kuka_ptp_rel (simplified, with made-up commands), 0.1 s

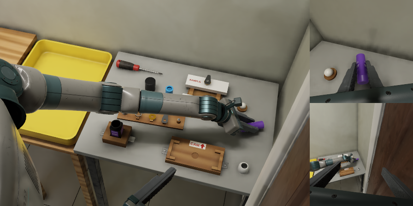R joints 3 117 39 144 -73 37 43, 430 -180 663, 64 57 -52, 62 -78 -9, 128. L joints 37 23 -36 60 -161 36 24, 858 302 31, 77 -3 -64, -4 -100 0, 29. Torso joints 854. Base. Camera 287 -406 1260, 16 58 -80, 97 -25 1

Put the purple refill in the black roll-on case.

L: PTP_REL {A1 -1.68, A2 3.41, A3 -0.90, A4 5.35, A5 2.72, A6 0.79, A7 -0.96}
L: GRIP(25.7)
